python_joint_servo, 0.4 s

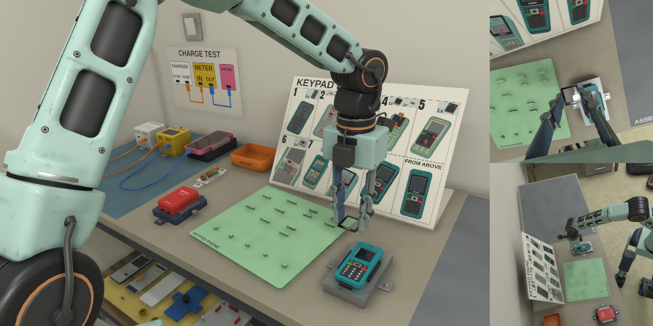R joints 45 34 -27 95 19 55 -23, 249 -469 82, 1 0 -100, -83 -56 -1, 37. Torso joints 281. Camera -275 -157 493, 88 -19 -43, -26 -96 -9
arm.servo_j([0.791, 0.598, -0.475, 1.663, 0.327, 0.962, -0.407])
arm.gripper.move(0.037)
torso.move(0.281)

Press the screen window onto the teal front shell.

arm.servo_j([0.871, 0.566, -0.475, 1.767, 0.316, 0.891, -0.545])
arm.gripper.move(0.033)
